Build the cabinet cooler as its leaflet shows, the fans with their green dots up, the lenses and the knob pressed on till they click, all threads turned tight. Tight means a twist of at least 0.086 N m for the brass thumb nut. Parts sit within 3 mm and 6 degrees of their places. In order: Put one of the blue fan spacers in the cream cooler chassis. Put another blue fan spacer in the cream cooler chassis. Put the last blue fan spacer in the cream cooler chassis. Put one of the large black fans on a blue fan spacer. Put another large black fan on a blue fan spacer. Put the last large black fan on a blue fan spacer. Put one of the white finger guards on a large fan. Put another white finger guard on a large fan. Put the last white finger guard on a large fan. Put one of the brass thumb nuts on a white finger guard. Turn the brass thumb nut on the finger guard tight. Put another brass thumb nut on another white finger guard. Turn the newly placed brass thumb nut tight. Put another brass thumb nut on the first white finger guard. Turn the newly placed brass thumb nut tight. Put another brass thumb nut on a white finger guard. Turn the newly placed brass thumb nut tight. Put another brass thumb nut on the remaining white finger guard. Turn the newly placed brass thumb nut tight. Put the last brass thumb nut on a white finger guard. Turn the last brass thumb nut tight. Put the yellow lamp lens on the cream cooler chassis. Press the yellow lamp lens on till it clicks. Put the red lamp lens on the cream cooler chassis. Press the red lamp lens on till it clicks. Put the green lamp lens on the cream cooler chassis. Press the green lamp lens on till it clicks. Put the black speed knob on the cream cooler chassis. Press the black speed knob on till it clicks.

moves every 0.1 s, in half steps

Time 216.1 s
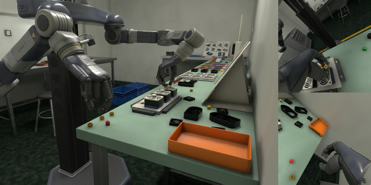C514 R472540373500600500588500453023t515528624i524566626m506566625r490540566l478539559e386530404 L534547481501600500596500472015t514468624i524438626m506439625r490457555l478458551e537493542

Lt501501500i500499500r500503505l500501504
Lm501499500r500502506l501502506e498516499
Lr500501504e498530496
L498500503500478500500l500500503
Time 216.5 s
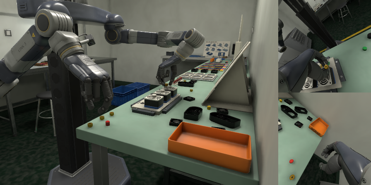C514 R472540373500600500588500453023t515528624i524566626m506566625r490540566l478539559e386530404 L534547481500600500596500472017t515469624i524437626m506437625r490460563l478460557e537497542

L498500503500434500500r500500502l500500502e505514557
L499500504498402499500r500500502
L500500507497392501500r500500502l501501502
L499498504497390501500r500500502
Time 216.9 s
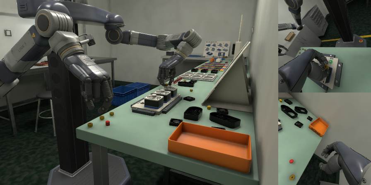C514 R472540373500600500588500453023t515528624i524566626m506566625r490540566l478539559e386530404 L533547482501600500594499535017t515469624i524437626m507437625r490460565l478460559e537502560

L498498503500390500500e481516603
L496498502497394501500
L499498502497398501500e478488579
L499498502497404501500
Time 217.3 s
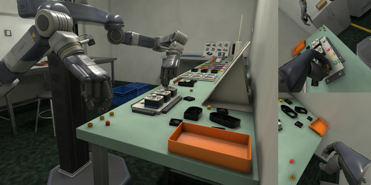C514 R472540373500600500588500453023t515528624i524566626m506566625r490540566l478539559e386530404 L533547482500600501539499592017t515469624i524437626m507437625r490460566l479461560e533502580

L498498503498416499500e488460543
L496498502498426499500e495450525
Re501500498 L497500501500430500500e501442506
L497500501500428500500
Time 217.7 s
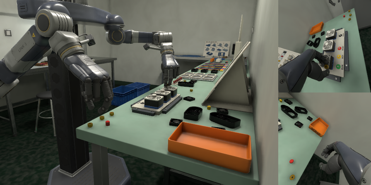C514 R472540373500600500588500453023t515528624i524566626m506566625r490540566l478539559e386530403 L533547482501600501480500598017t515469624i524437626m507437625r490460566l479461560e531492586

L496500502500428500500
L499500502499426502500
L500498500498416499500e523498438
L498498499498408499500
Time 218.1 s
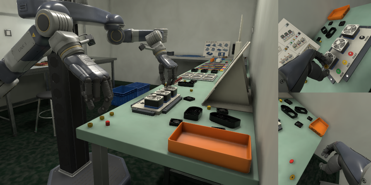C514 R472540373500600500588500453023t515528624i524566626m506566625r490540566l478539559e386530404 L533547482500600500430500571017t515469624i524437626m507437625r490460566l479461560e535489577

L498498499500400500500e524504390
L499500502500394500500
L499500502501390498500e506496374
L496502502503390499500e495456376
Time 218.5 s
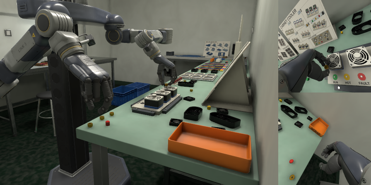C514 R472540373500600500588500453023t515528624i524566626m506566625r490540566l478539559e386530403 L533547482500600499400500500017t515469624i524437626m507437625r490460566l479461560e538490553

L496498502503422499500e491452417
L498496503502468501500
hold
Li500503500m500501500
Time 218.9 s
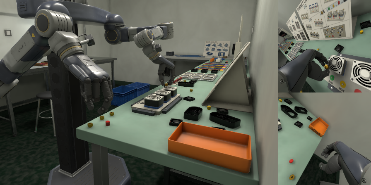C514 R472540373500600500588500453023t515528624i524566626m506566625r490540566l478539559e386530404 L533547482500600500406500466017t515469624i524437626m507437625r490460566l479461560e537484543

L499500502500500500500t500497501i500506500m500505500
hold
Lt500496500i500505499m500505500
Lt500499500i499502500m500501500
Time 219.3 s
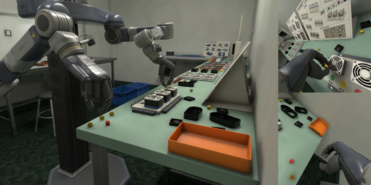C514 R472540373500600500588500453023t515528624i524566626m506566625r490540566l478539559e386530404 L533547482500600500406500466010t515467625i524442626m507442626r490460566l479461560e537484543

Lt500494498i499504499m500502499r500500499l500500499
Lt501489496i498507497m499505497r500500497l500500497
Lt501486495i498508497m499506497l501500497
Lt501488496r500500497
L501498503500532500500t500492498i499507498m500503499r500500497l501499497e500474524
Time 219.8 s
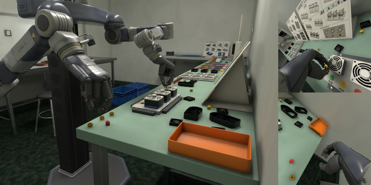C514 R472540373500600500588500453023t515528624i524566626m506566625r490540566l478539559e386530404 L533548482500600500406500466007t515464624i524442626m506443624r491460563l479461557e537484543

L501498503500578500500e501458566
L499498504500604500500i499506498r500500497
L499498504500608500500t502490497r500500497l500500498e493484616
L499498504500604500500t502489497i498506498m500504498l500500498
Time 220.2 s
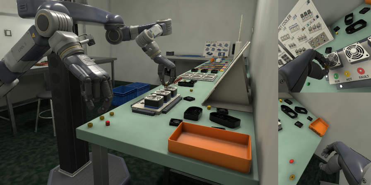C514 R472540373500600500588500453023t515528624i524566626m506566625r490540566l478539559e386530403 L533547482500600501406500534007t515465624i524443626m506443625r491460560l479460554e537477562

L499498502500596500500t502488496i498507498m500505498r499499498l500500498e481492603
L499498502499588502500t501487496i498508497r499499498l500499498
L501498503499576502500i499509497e480492559
L501498503499566502500t501488496r500499499l500499499
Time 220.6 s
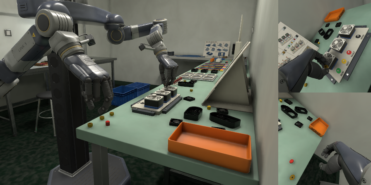C514 R472540373500600500588500453023t515528624i524566626m506566625r490540566l478539559e386530404 L533547482500600501448499585007t515464624i524442626m506443625r490459557l479459552e532475579

L499498502499562502500
L499498502497560501500
L501498503497562501500i498508497r500498499e502564518
L501498503500564500500e507582504
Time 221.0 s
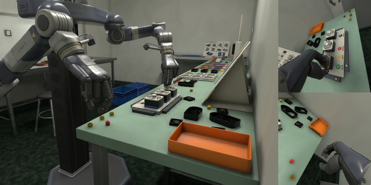C514 R472540373500600500588500453023t515528624i524566626m506566625r490540566l478539559e386530404 L533547482500600500492500600006t514464624i525443626m506443625r490458557l478459551e531482585

L499498502500568500500
L500498500500578500500t502489496
L500498500500590500500e519544443
L499498502500598500500
